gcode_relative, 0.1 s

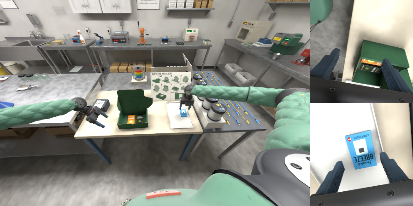R 691 -464 75, 0 0 -100, -31 -95 0, 69. L 688 210 136, -9 -46 -88, 98 -20 0, 80. Base. Camera 143 -24 769, 69 -20 -69, -27 -96 0

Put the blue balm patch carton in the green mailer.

T1 G91 G1 X-1.4 Y0.4 Z-3.9
